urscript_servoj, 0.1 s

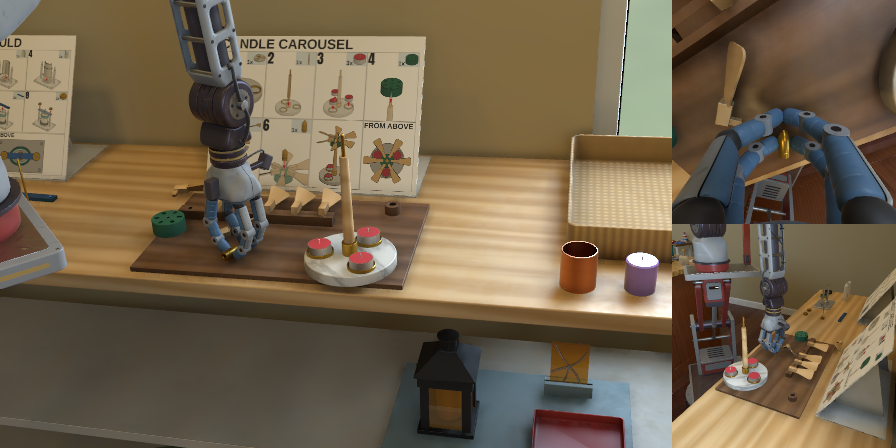R joints -20 58 115 -1 7 92, 576 160 28, -1 0 -100, 34 -94 0, 0, tips 18 -7 146, 18 6 146, -18 14 146, -18 -15 146. Torso joints 600. Base. Camera 59 -1078 731, 44 77 -45, 85 -52 -7
servoj([-0.3544, 1.0198, 2.0092, -0.0198, 0.1190, 1.6008])
rq_move(255)
set_thumb([0.018, -0.007, 0.146])
set_index([0.018, 0.006, 0.146])
set_middle([-0.018, 0.014, 0.146])
set_ring([-0.018, -0.015, 0.146])
set_torso([0.600])
set_base([0.000, 0.000, 0.0000])

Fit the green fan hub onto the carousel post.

servoj([-0.3544, 1.0293, 2.0043, -0.0206, 0.1144, 1.6016])
set_thumb([0.018, -0.006, 0.145])
set_index([0.018, 0.003, 0.145])
set_middle([-0.018, 0.010, 0.145])
set_ring([-0.018, -0.011, 0.145])
set_base([0.000, 0.000, -0.0004])
